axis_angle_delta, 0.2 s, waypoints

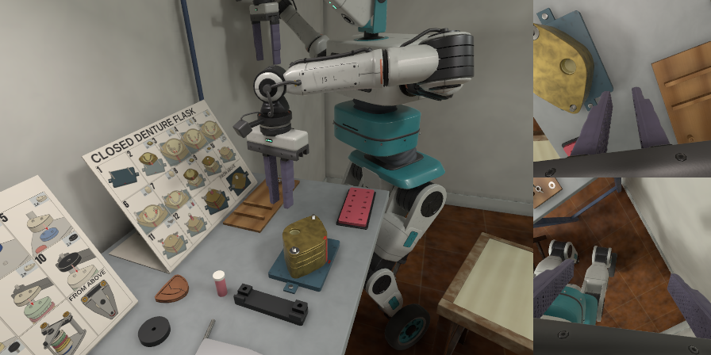R 310 -230 336, 0 0 -100, 0 -100 0, 128. L 525 266 104, 1 0 -100, 45 -90 0, 28. Base. Camera 786 852 497, -32 -83 -46, -91 41 -9

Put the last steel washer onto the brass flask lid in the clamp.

right position: 0.0 0.0 0.0
left position: -1.8 -5.9 0.0; rotation: -0.08 0.03 -1.00 5.5
base: 0.0 0.0 0.0
